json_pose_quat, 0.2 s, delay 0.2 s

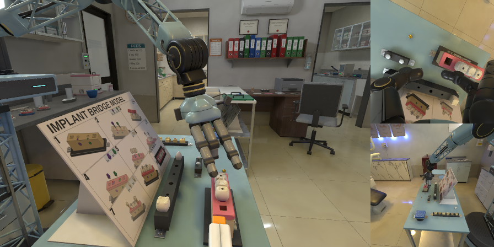R 854 38 971, 21 0 -98, 46 -88 10, 39, tips 0 -32 158, 30 124 157, 0 30 160, -30 124 157. Camera 916 -481 1224, -23 93 -29, 97 23 -1
{"arm": {"position": [0.854, 0.038, 0.971], "rotation": [0.027, 0.965, 0.243, 0.100], "gripper": 0.039, "thumb": [0.000, -0.032, 0.158], "index": [0.030, 0.124, 0.157], "middle": [0.000, 0.030, 0.160], "ring": [-0.030, 0.124, 0.157]}}

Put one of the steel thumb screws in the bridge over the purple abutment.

{"arm": {"position": [0.842, 0.065, 0.964], "rotation": [0.041, 0.856, 0.508, 0.084], "thumb": [0.000, -0.033, 0.158], "index": [0.030, 0.124, 0.158]}}
